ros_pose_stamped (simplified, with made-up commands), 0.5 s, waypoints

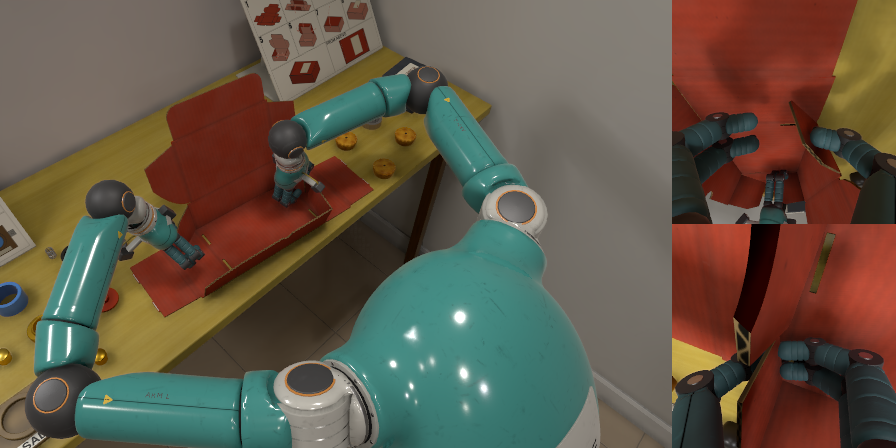R 529 -125 5, 19 -25 -95, -16 95 -28, 0, tips 0 -13 130, 12 2 125, -12 3 129. L 541 156 43, 4 -44 -90, 99 -8 8, 45, tips 0 32 130, 12 -31 131, -12 -30 131. Base. Camera -80 407 883, 42 -47 -78, -70 -71 5
right_pose: {position: {x: 0.5294, y: -0.1253, z: 0.0047}, orientation: {x: -0.095, y: 0.983, z: -0.135, w: 0.086}}
right_gripper: {position: 0.0000}
right_thumb: {thumb_x: 0.0000, thumb_y: -0.0130, thumb_z: 0.1296}
right_index: {index_x: 0.0115, index_y: 0.0025, index_z: 0.1252}
right_middle: {middle_x: -0.0115, middle_y: 0.0032, middle_z: 0.1289}
left_pose: {position: {x: 0.5411, y: 0.1556, z: 0.0431}, orientation: {x: 0.722, y: 0.654, z: -0.138, w: 0.181}}
left_gripper: {position: 0.0450}
left_thumb: {thumb_x: 0.0000, thumb_y: 0.0319, thumb_z: 0.1297}
left_index: {index_x: 0.0115, index_y: -0.0306, index_z: 0.1310}
left_middle: {middle_x: -0.0115, middle_y: -0.0298, middle_z: 0.1308}
base: {forward: 0.0000, left: 0.0000, turn_left: 0.000}

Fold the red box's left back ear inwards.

right_pose: {position: {x: 0.5334, y: -0.1279, z: -0.0110}, orientation: {x: -0.095, y: 0.981, z: -0.146, w: 0.085}}
right_gripper: {position: 0.0001}
right_thumb: {thumb_x: 0.0000, thumb_y: -0.0046, thumb_z: 0.1258}
right_index: {index_x: 0.0115, index_y: 0.0022, index_z: 0.1280}
right_middle: {middle_x: -0.0115, middle_y: 0.0011, middle_z: 0.1277}
left_pose: {position: {x: 0.5150, y: 0.0843, z: 0.0422}, orientation: {x: 0.732, y: 0.670, z: -0.062, w: 0.109}}
left_gripper: {position: 0.0445}
left_thumb: {thumb_x: 0.0000, thumb_y: 0.0314, thumb_z: 0.1299}
left_index: {index_x: 0.0115, index_y: -0.0306, index_z: 0.1311}
left_middle: {middle_x: -0.0115, middle_y: -0.0296, middle_z: 0.1303}
base: {forward: -0.0001, left: 0.0000, turn_left: 0.000}
